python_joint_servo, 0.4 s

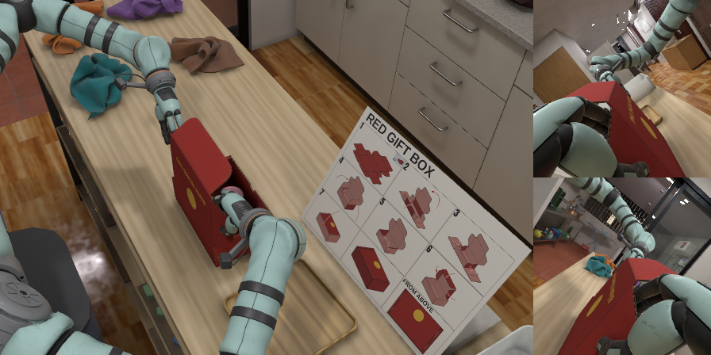R joints 50 57 -30 102 142 -76 -20, 458 -120 1015, -14 45 -88, 14 89 44, 25, tips 16 22 103, 17 60 104, 3 61 104. L joints 91 73 -91 99 -26 56 85, 464 125 1014, -16 -45 -88, -9 89 -44, 29, tips 15 -20 104, 17 -61 105, 4 -62 104. Torso joints 235. Base. Camera 180 -770 1897, 34 59 -74, 87 -50 0
right.servo_j([0.876, 0.994, -0.518, 1.775, 2.474, -1.325, -0.355])
right.gripper.move(0.025)
right.move_thumb(0.016, 0.022, 0.103)
right.move_index(0.017, 0.060, 0.104)
right.move_middle(0.003, 0.061, 0.104)
left.servo_j([1.588, 1.272, -1.596, 1.724, -0.458, 0.985, 1.489])
left.gripper.move(0.029)
left.move_thumb(0.015, -0.020, 0.104)
left.move_index(0.017, -0.061, 0.105)
left.move_middle(0.004, -0.062, 0.104)
torso.move(0.235)
base.move(0.000, 0.000, 0.000)

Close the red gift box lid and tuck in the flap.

right.servo_j([0.978, 0.874, -0.564, 1.518, 2.760, -1.657, -0.504])
right.gripper.move(0.028)
right.move_thumb(0.013, 0.021, 0.104)
right.move_index(0.018, 0.060, 0.105)
right.move_middle(0.004, 0.060, 0.105)
left.servo_j([1.558, 1.106, -1.560, 1.456, -0.558, 1.409, 1.189])
left.gripper.move(0.011)
left.move_thumb(0.014, -0.028, 0.102)
left.move_index(0.018, -0.054, 0.104)
left.move_middle(0.004, -0.058, 0.104)
